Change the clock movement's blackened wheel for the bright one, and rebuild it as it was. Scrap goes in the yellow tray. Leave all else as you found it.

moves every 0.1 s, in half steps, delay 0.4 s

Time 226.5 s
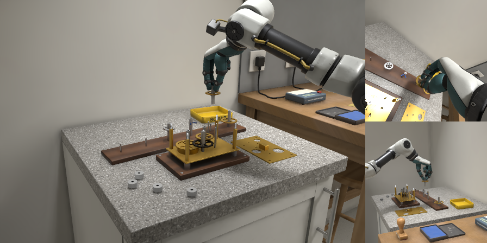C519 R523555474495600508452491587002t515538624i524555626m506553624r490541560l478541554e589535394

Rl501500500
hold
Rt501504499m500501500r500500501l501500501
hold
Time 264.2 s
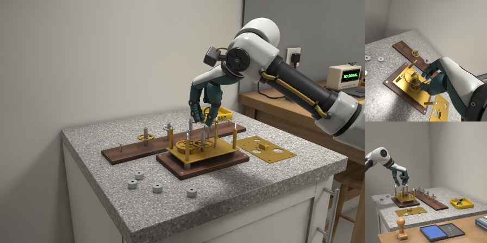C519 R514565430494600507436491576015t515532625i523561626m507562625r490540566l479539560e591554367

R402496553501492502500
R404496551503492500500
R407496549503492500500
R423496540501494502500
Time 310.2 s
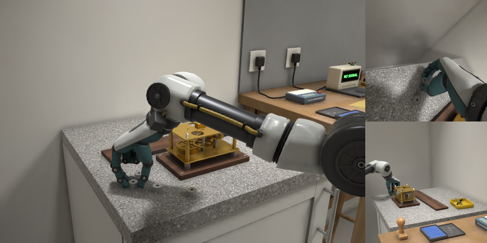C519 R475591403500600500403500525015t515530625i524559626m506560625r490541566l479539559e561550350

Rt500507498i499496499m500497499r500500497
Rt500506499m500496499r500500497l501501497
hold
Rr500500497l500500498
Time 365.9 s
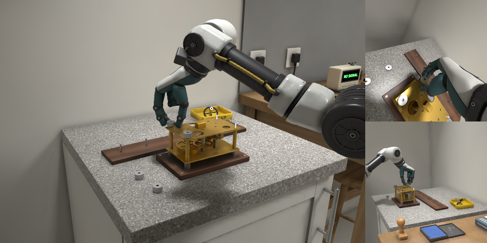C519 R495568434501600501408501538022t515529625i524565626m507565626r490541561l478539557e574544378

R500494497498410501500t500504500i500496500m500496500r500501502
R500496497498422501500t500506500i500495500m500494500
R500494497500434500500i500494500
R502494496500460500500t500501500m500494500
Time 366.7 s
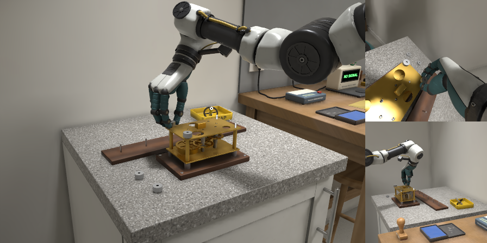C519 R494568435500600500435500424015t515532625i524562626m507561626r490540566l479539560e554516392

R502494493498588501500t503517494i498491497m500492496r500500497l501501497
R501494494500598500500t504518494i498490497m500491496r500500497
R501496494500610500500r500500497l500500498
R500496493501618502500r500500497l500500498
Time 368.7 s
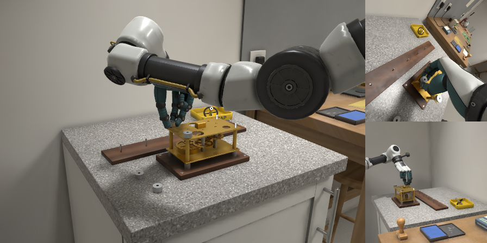C519 R494568434500600500573500569011t516534624i524561625m506559625r490543556l478542551e538523367

R503490498500496500500t501518493m500494497
R502492499500476500500t501509498i499495499m500497499
R503496498500452500500t500499500i500501500m500501500
R503496498501424502500t500498500i500503500m500502500
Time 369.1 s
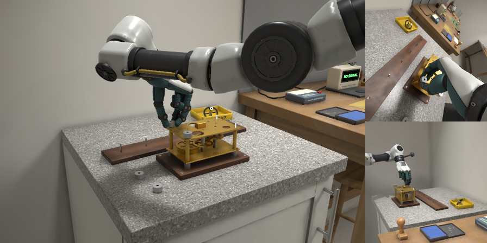C519 R494568434500600499581500559011t516534624i524561625m506559625r490543556l478542551e537520368

R502498496501404502500t500496500i500505500m500504500
R502498496500386500500m500504500
R502500496500378500500i500501500
R502498499502370499500m500502500r500499502l500499501
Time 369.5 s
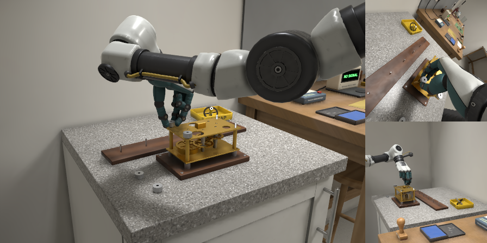C519 R495568434500600499568501574014t516532625i524562625m506559625r490543556l478542551e542529364

R502498499501368502500r500498506l501498505
R502496499501370502500r500499504l500499504
R500496497501370502500m501501500r500498506l501499506
R499496496500372500500r500499505
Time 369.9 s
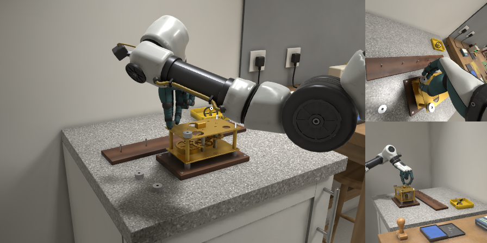C519 R495568434500600499500501600021t516529625i524566625m506564625r490543556l478542551e557544361

R499496496498374501500r500499505l501499504
R500496497498376501500r500500502l500500502
R500496497498378501500r500500501l500500501
R500496497497382500500
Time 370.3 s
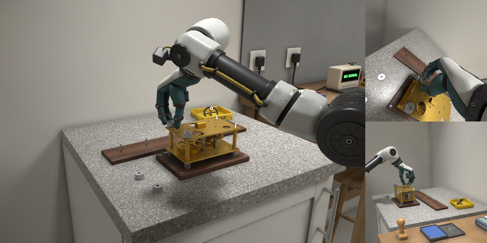C519 R495568434501600501425500566022t516529625i524565625m506565625r490540562l478540556e571547372

R499494498497396500500
R499494498498406501500
R500494497498416501500t499506499i500495500m500496500
R502494496498428501500
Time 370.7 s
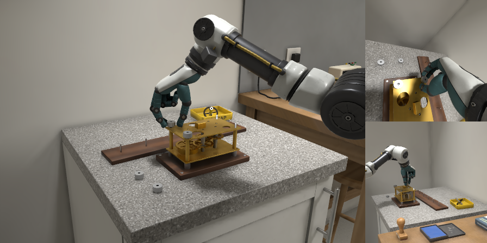C519 R495568434501600501400501491022t516529625i524565625m507565625r490540565l479539559e572537386

R502494496500440500500t500506500i500495500m500495500
R501496494500474500500t500499500i500499500m500495500
R501496494500512500500t500503499i499497499m500499499
R505496496502544499500t500509497i499496499m499499499r500500498l500500498
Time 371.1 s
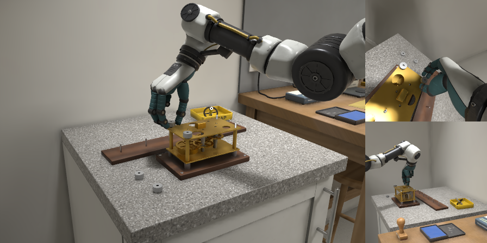C519 R495568435500600500424500435017t515531624i524563625m507563625r490540566l479539559e559521391

R505496496502566499500t500512496i499496498m499499498r500500497l501500497
R502496496500580500500t501510497m500497498
R501496494500590500500t502509497i499494498m500495498r500500497l501501497
R501496494500602500500t503509498r500500497
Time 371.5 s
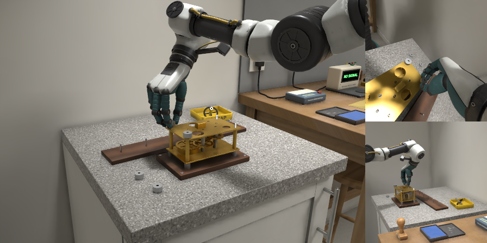C519 R495568435500600500428500431014t515532624i524561625m506561625r490540565l479539559e558521391

R501496494501614502500l500500498
R501496494501620502500t503510497m500494498r500500497l500500498
R501496494500622500500l500500498
R500496497500624500500r500501497l500501498
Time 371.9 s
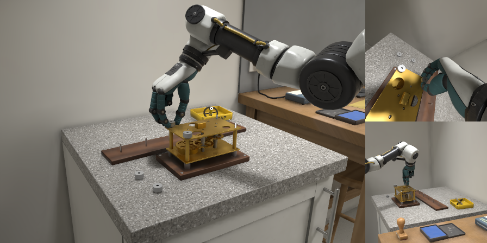C519 R495568434501600500404501472013t514534624i524561625m506562625r490540562l479540556e572536386

R500496497500626500500
R499496496502628499500
R499496496500630497500t501510497i499493498m500495498r499501499l500501499
R499496496500632497500
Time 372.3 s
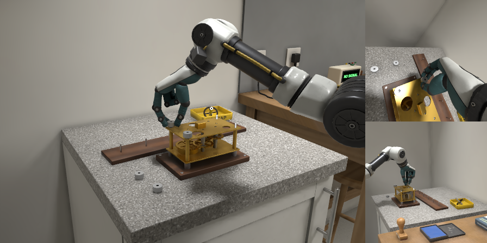C519 R495568434500600499412500548013t514534624i524561625m506562625r490540559l479540553e572546372

R500496497500632497500
R500496497500626497500r500502499
R500494497500618497500
R500494497500606497500
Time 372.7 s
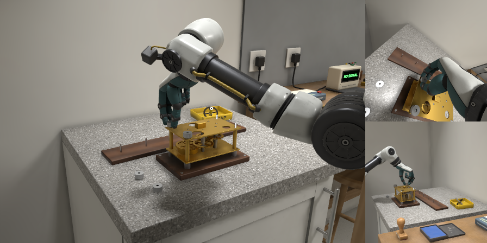C519 R495568434499600499477501597013t515534624i524561625m507561625r490541557l478541552e557544361

R500494497502586499500
R502494496500550500500t501506498i499497499m500498499
R502496496500500500500t500501500i500499500m500499500
R502496496500452500500t500498500i500502500m500502500
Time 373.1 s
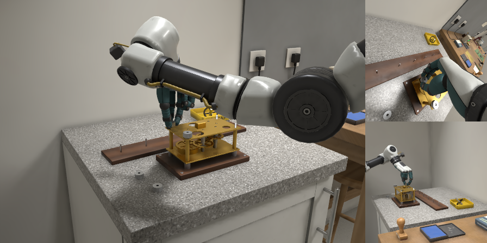C519 R495568434500600499555501584013t515533624i524560625m507561625r490543556l478542551e542529364

R502496496500418500500t500497500i500504500m500504500
R502496496500402500500m500503500
R503496498500388500500
R503498498500378500500i500501500r500499502l500499501
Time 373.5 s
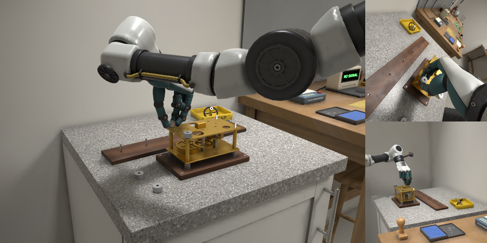C519 R494568434500600500572500569014t514532624i524561626m507561625r490543556l478542551e540527365

R502496499501370502500t501499500r500496504l500500503
R502496499501370502500m500501500r500499505l500499503
R502496499501372502500i499500500r500499503l501497504
R502496499500372500500r500501505l501498505
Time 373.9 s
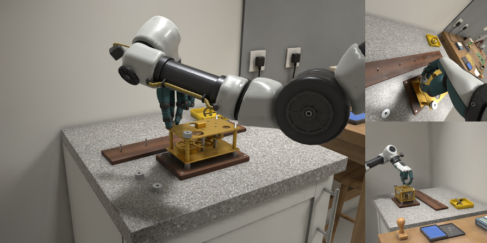C519 R495568434500600499515501599020t514530624i524564625m507564625r490543556l478542551e554542361

R500496497500372500500
R499496498498372501500
R499496498498374501500r500500502l500500502
R499494498498378501500
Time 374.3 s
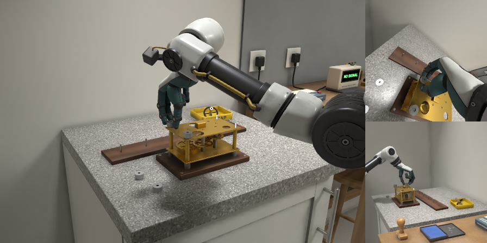C519 R495568434501600500436500577022t515529624i524565625m507565625r490541561l478539555e569547369

R500494497498386501500r500499501
R500494497497398500500
R500494497497408500500
R500494497498418501500t500504500i500495500m500496500
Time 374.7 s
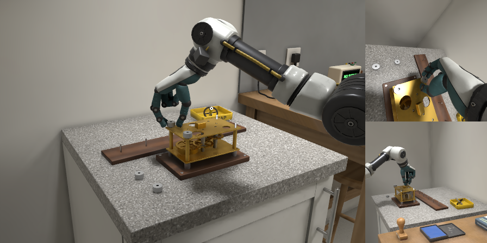C519 R495568434501600501400501505022t515529624i523565625m507565625r490541565l478539559e573539384

R500494497498432501500
R502496496500446500500i500495500m500496500
R501494494500466500500t500503500i500499499m500495500
Rt500499500
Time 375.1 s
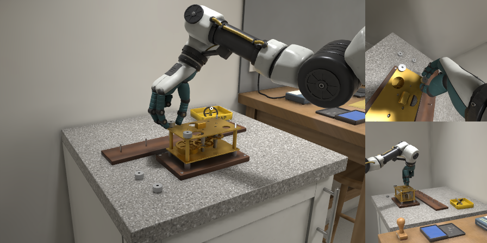C519 R495568434501600500418501442021t515529624i523565625m507565625r490540566l478539560e561524391

Rt500503499i500497499m499500499
Rt500507498i499495499m499499498r500500498l501500498
Rt500509497m499498498r500500497
R502496496502510499500t500508498r500500497l501501497
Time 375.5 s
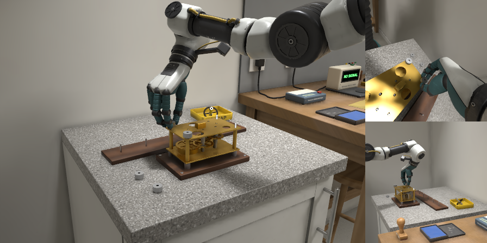C519 R494568434500600500440500420015t515531625i524561625m507560625r490540566l478539560e552512393

R502496496502528499500t500507498r500500497l501500497
R502496496500546500500r500500497l501500497
R502496496501564502500r500500497l500500498
R502496496501578502500r500500497l500500498
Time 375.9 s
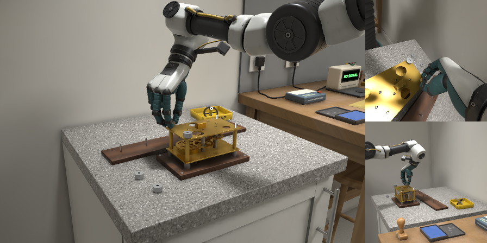C519 R495568435500600500440500420013t515532624i524561625m506560624r490540564l479539558e553513392

R502496496500588500500
R502496496500600500500t501508498i499495499m500497499r500501498l500501498
R502496496500610500500t502509498i499494499m500496499r500501498
R501496494501618502500t502509497i499493498m500495498l500501498
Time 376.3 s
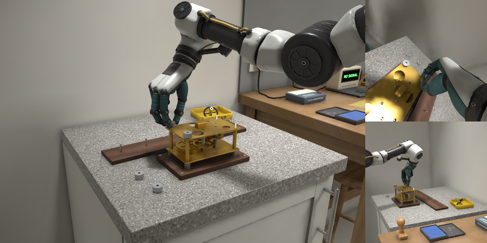C519 R495568434501600500418501443013t515532624i524560625m506560624r490540560l479539555e565529390

R502496496500622500500r500501499
R502498496500626500500r499501499l500501499
R502498496500628500500
R502496496502628499500
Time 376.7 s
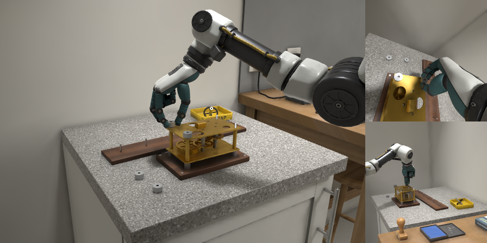C519 R495568434501600500400501505013t514533624i524560626m506561625r490541558l479540553e574542381

R502496496500630497500r500502499
R499496496500630497500
R499496496500632497500
R499496496500626497500
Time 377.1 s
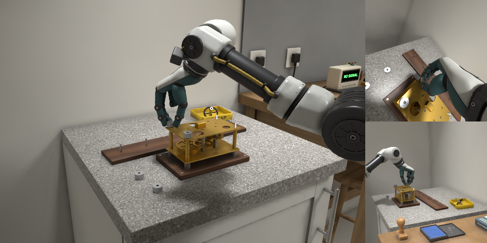C519 R495568434499600499436500577013t515533623i524560626m506561624r490542557l478541551e566547365

R500496497500618497500
R500496497500606500500
R502496496500588500500
R502496496500564500500t501507499i499495499m500498500
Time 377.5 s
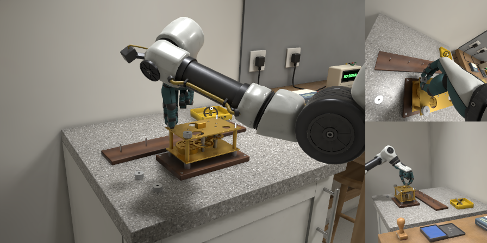C519 R495568434500600499516501599012t515533623i524560626m506560624r490543556l478541551e550539361

R502496496500514500500t500502500i500499500m500499500
R502496496500466500500t500499500i500501500m500501500
R502496496500426500500t500497500i500503500m500503500
R502496496500406500500
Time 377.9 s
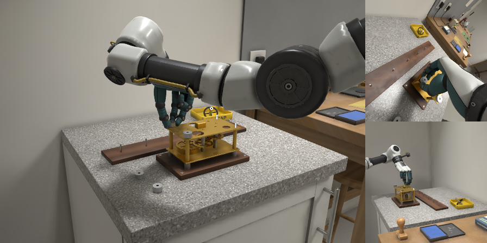C519 R495568434500600500573500569013t515533623i524560625m506560624r490543556l478541551e538523366

R503496498500390500500m500502500
R503498498500380500500t500501499
R503496498501372502500
R502496499501370502500t500501500
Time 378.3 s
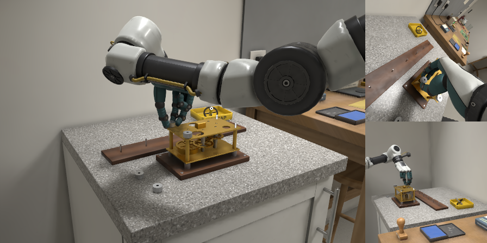C519 R495568434500600499555501584017t515530624i524563626m506562625r490543556l478541551e545534363

R502496499501368502500
R502496499500372500500
R500496497500374500500
R499496498500374500500
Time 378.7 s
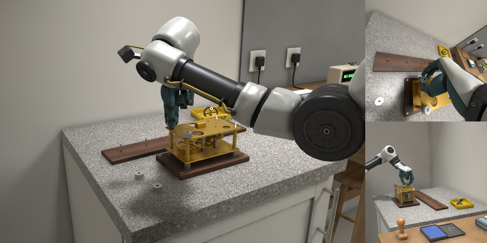C519 R495568434500600499479501598018t515531623i524564626m506563625r490543556l478541551e561546362

R499496498498376501500
R500494497498376501500
R502494499498384501500t500499500i500502499m500501500r500500503l500499503
R502494499498394501500t500498500r500498506
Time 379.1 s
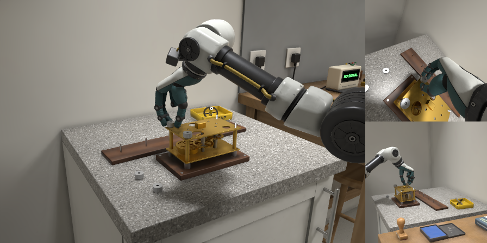C519 R495568434501600500413501550018t515531624i524564626m506563625r490543556l478541551e573545375

R500494497497406500500i500502500r500499504
R500494497497416500500t500504501i500496501m500496501r500498507l501499506
R499494496498428501500t500504501
R500494497500442500500t500504500i499494499m500496500l501499504
